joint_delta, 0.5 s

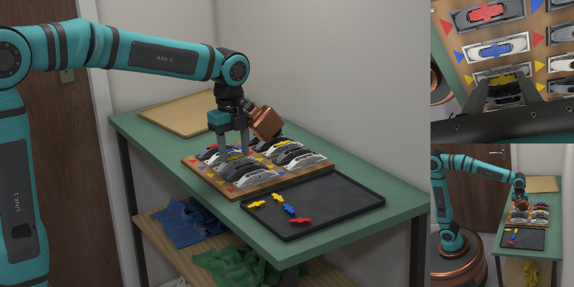R joints -9 -1 112 0 69 95, 623 84 51, 0 0 -100, 100 6 0, 52. Camera -30 -1305 761, 36 84 -40, 90 -43 -9

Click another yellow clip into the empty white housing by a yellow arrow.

R500499495502504496500
